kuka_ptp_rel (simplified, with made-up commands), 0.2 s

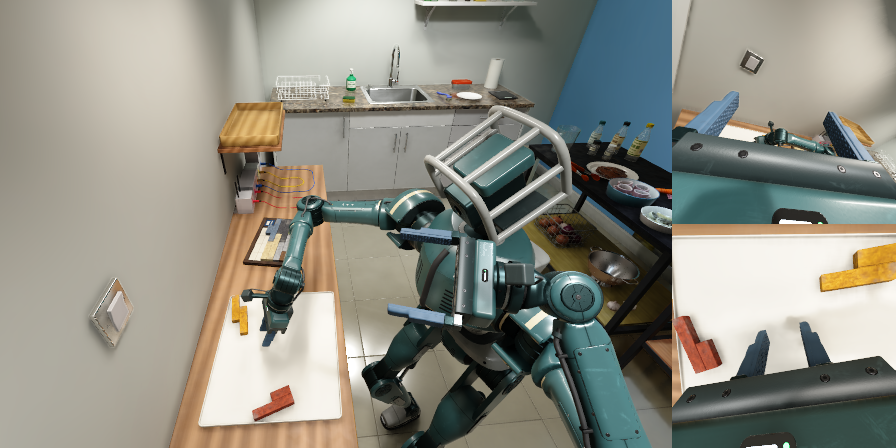R joints 80 43 -86 104 -119 81 70, 528 -186 72, 38 -5 -92, -13 -99 0, 41. L joints 96 58 -29 132 -96 68 67, 353 131 537, 75 -66 -7, -59 -71 39, 110. Torso joints 375. Base. Camera 589 404 880, -34 -72 -60, -91 42 1

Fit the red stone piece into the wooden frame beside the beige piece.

R: PTP_REL {A1 -0.01, A2 -7.77, A3 0.17, A4 -4.94, A5 -0.82, A6 0.37, A7 0.49}
